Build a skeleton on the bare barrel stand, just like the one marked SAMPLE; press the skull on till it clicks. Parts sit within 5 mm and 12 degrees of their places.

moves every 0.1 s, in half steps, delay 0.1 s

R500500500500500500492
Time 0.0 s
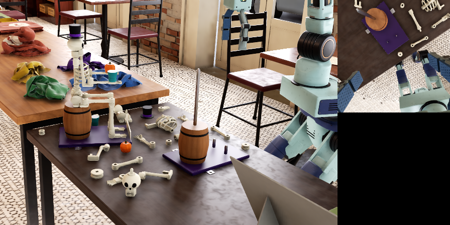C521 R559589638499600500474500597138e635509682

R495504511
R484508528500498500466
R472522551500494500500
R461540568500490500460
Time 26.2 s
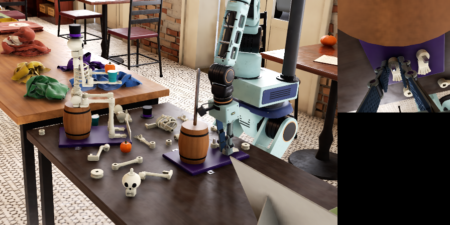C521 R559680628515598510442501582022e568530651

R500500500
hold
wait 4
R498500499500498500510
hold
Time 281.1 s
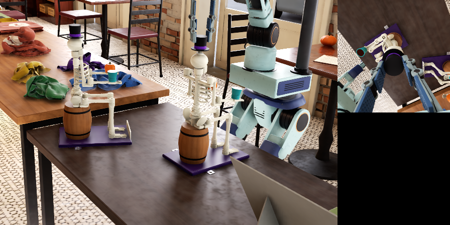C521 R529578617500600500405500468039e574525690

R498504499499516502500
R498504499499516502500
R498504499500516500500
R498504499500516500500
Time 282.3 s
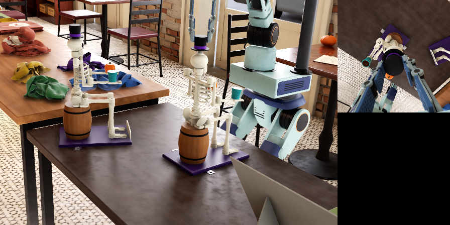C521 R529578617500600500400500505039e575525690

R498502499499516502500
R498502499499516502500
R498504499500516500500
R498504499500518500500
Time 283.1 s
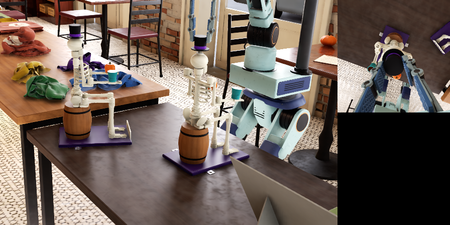C521 R529578617500600500405500530039e576525689

R498502499500516500500
R498502499500516500500
R498502499500516500500
R500502500499516502500
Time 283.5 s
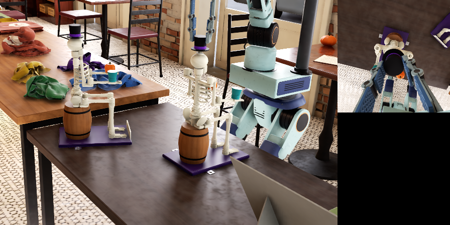C521 R529578617500600500409500542039e576525689

R500504500500516500500
R500502500500516500500
R498502499502516501500
R500502500502518501500
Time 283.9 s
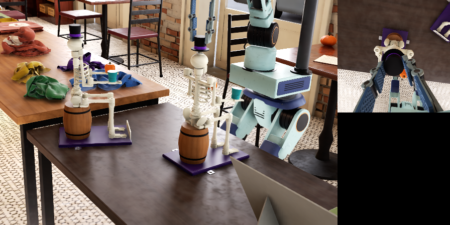C521 R529578617500600499415500552039e577524689

R500502500500518500500
R500502500500516500500
R500502500500516500500
R500502500500516500500
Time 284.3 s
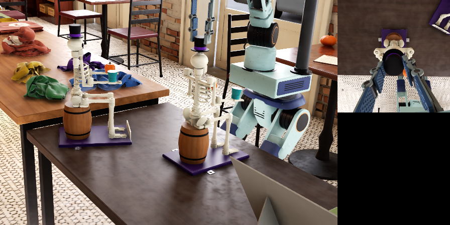C521 R529578617500600500422500563039e577525689

R500502500500516500500
R498502499500516500500
R500504500500516500500
R500504500500516500500
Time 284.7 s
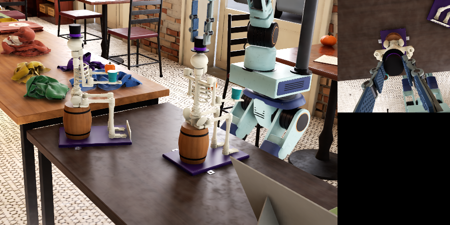C521 R529579617500600500431500572039e577525689

R500504500500516500500
R498504499500516500500
R500500500500500500500
hold
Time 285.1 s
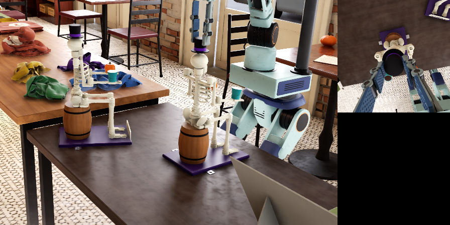C521 R529579617500600500439500579039e578525689

hold
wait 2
R500500500500500500500
R500500500500490500500
R502502501500478500500
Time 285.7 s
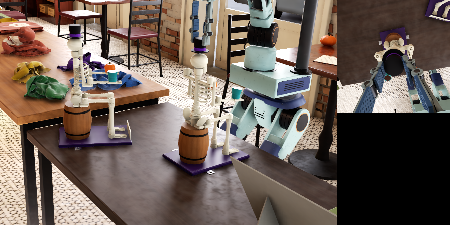C521 R529579617500600500437500578039e578524689

R502504501501480498500
R502508501
R502510501
R502510501500500500500
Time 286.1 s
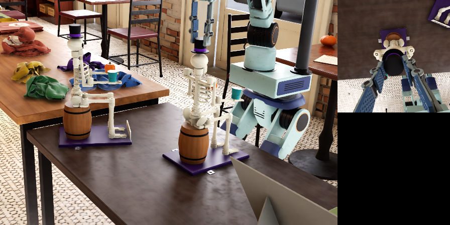C521 R529580617500600500428500569039e577524689

hold
hold
R500500500
hold
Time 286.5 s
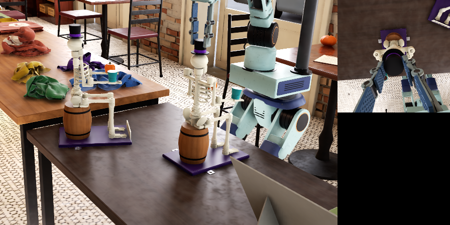C521 R529581617500600500428500569039e578524689

hold
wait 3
R500500500500500500511
hold
hold
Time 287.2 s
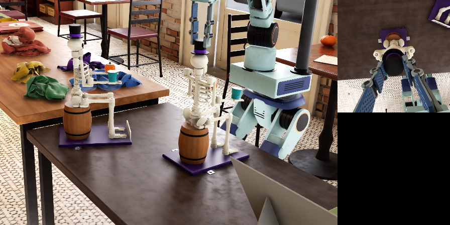C521 R529581617500600500428500569040e577524689

hold
R500500500
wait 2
R502480501
R502458501500500500505
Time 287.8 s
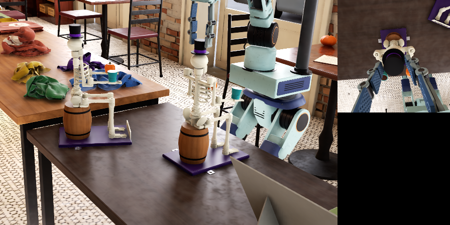C521 R529581617500600500428500569051e577524689

R504446506
R510446516500500500526
R526448538
R540450559500500500529
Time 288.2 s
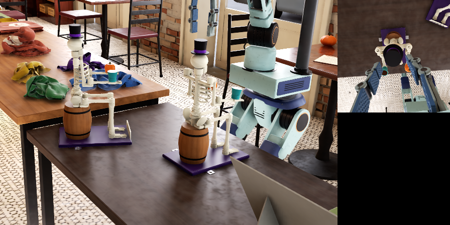C521 R531571619500600500428500569061e577524689

R545458566
R541466561
R530474547
R519478530
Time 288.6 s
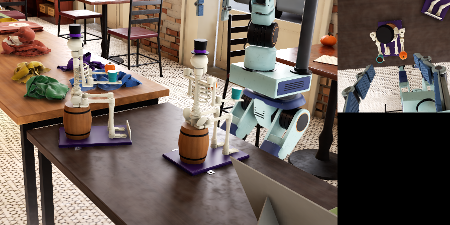C521 R539561632500600499428500570090e586515703

R511488514
hold
hold
hold
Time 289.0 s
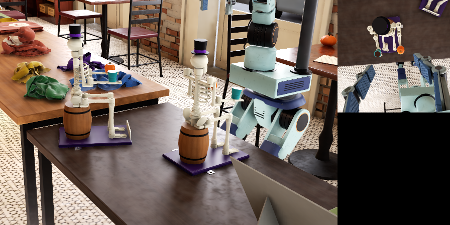C521 R542558636500600500428500569090e588513707

hold
hold
hold
hold
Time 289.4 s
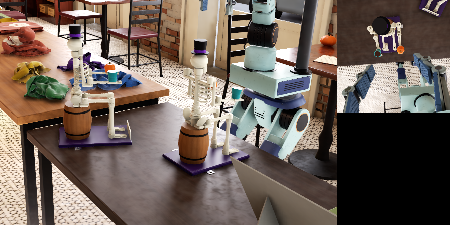C521 R542558636500600500428500569090e588513707

hold
hold
hold
hold
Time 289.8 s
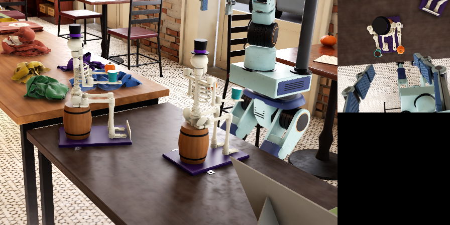C521 R542558636500600500428500569090e588513707

done
